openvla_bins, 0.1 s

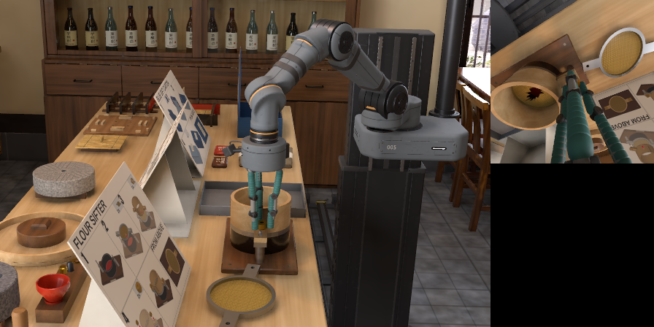R 38 135 1617, -2 95 32, 26 32 -91, 27. Base. Camera 772, 2 -95 -32

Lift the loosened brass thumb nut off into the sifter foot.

136 126 125 128 128 128 39 128 128 128
